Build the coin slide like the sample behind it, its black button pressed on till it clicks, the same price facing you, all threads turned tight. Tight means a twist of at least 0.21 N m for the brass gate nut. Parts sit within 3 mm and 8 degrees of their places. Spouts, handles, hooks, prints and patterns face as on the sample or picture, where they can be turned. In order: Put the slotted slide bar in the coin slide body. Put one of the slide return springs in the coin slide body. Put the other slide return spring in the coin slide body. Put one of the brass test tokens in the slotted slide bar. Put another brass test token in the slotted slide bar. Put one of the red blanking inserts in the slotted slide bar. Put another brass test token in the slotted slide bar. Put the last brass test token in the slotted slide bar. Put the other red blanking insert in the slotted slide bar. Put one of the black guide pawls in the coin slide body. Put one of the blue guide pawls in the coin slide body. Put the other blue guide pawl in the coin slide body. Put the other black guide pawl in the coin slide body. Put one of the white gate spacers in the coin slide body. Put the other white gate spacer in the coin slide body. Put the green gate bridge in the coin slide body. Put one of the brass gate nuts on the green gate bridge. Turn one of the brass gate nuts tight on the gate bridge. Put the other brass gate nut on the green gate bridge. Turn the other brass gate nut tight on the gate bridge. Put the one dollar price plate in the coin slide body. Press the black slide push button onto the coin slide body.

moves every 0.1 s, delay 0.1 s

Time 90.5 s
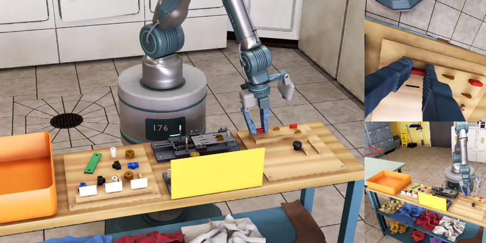C529 R564727641516599504596483523023e515590684

R499489501
R498481500
R494477499
R476475496
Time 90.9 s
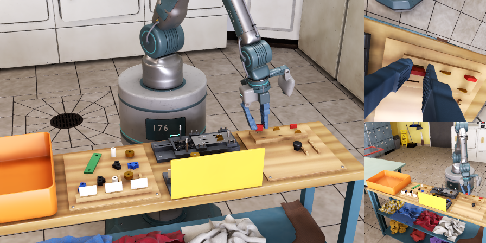C529 R563721641516599504596484523023e513588686

R457477492
R443485489500500499500
R440495488500500499500
R447503490
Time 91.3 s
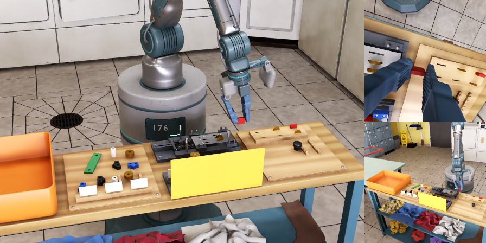C529 R544714636518598505596481523023e501583691

R458508492
R473510495500500501500
R486510498
R495507500
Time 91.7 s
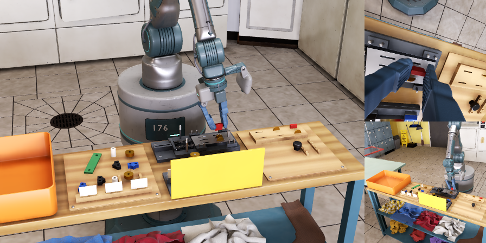C529 R529717632518598505595481523023e495583688

hold
hold
hold
R499500501
R499502501
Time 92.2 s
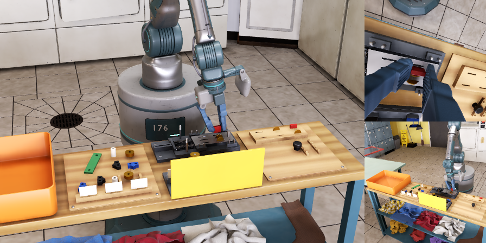C529 R529719632518598505596482523023e495584687

R499503501
R500503501
R500504501
R500504501
